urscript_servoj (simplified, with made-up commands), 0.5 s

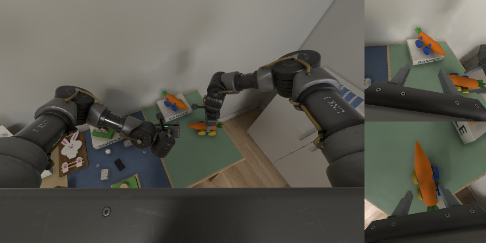R joints 80 12 -120 80 -57 -4 -110, 525 -141 81, 0 0 -100, 100 -2 0, 66. L joints 66 16 -120 113 -3 -91 -58, 495 61 155, 82 -5 -57, -3 -100 4, 70. Torso joints 849. Base. Head 0 58. Camera 119 1 769, 52 0 -85, 0 -100 0
right: servoj([1.4040, 0.2162, -2.0998, 1.3886, -0.9895, -0.0625, -1.9209])
right: rq_move(103)
left: servoj([1.1465, 0.2858, -2.0964, 1.9677, -0.0486, -1.5865, -1.0036])
left: rq_move(93)
set_torso([0.849])
set_base([0.000, 0.000, 0.0000])
set_head([-0.0026, 1.0192])

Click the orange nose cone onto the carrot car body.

right: servoj([1.5537, 0.3804, -2.0027, 1.7732, -1.0767, -0.0803, -1.7497])
right: rq_move(70)
left: servoj([1.1473, 0.2875, -2.0944, 1.9688, -0.0499, -1.5881, -1.0036])
set_base([0.000, 0.000, -0.0006])
